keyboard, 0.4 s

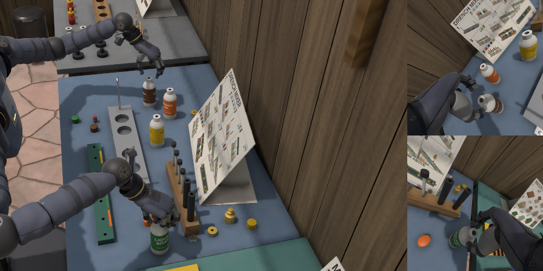R -69 1000 814, 0 100 0, 100 0 -6, 39, tips 15 19 124, 24 73 126, 6 74 125, -10 40 66, -22 39 59. L -161 975 1533, 0 100 0, -98 0 22, 49, tips 15 -15 125, 24 -79 126, 6 -79 125, -10 -40 66, -22 -39 60. Base. Camera 1129, 3 64 77, 100 -5 0

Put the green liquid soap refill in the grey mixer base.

R> f6 x14 thumb 0 6 0 index 0 -9 0 middle 0 -7 0
